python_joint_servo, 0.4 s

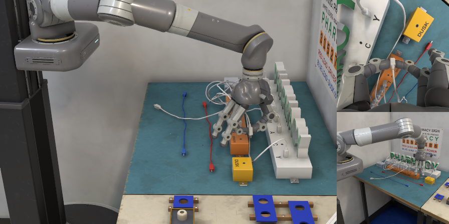R joints 44 77 63 78 131 -83 20, 700 -133 882, -1 -7 -100, -86 -51 5, 6, tips 0 -17 157, 30 99 174, 0 13 159, -30 99 174. Torso joints 837. Base. Camera 751 -1593 1660, -18 88 -44, 98 19 -3
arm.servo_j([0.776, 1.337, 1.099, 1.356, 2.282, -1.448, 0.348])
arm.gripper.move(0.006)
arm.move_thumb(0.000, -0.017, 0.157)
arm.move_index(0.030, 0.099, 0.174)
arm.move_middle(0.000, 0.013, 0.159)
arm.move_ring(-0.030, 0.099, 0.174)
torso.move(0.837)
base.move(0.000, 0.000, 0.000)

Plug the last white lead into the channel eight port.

arm.servo_j([0.778, 1.396, 1.178, 1.320, 2.559, -1.605, 0.222])
arm.gripper.move(0.000)
arm.move_thumb(0.000, -0.001, 0.148)
arm.move_index(0.030, 0.095, 0.176)
arm.move_middle(0.000, -0.012, 0.144)
arm.move_ring(-0.030, 0.095, 0.176)
base.move(0.000, 0.000, -0.001)
